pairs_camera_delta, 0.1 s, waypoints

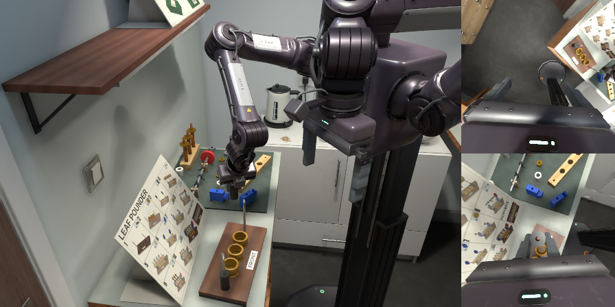R 10 107 1164, -8 53 84, 97 -16 20, 27. L 170 36 612, 4 85 52, -45 -45 77, 110. Base. Camera 930, -4 -85 -52

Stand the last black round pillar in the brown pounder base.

R: position x=+37 y=+7 z=-18 rotation rx=-0.4 ry=-0.2 rz=-0.4 grip=-3 | L: position x=-1 y=+0 z=+0 rotation rx=-0.1 ry=+0.0 rz=+0.0 | base forward=+0 left=+0 turn_left=+0.0
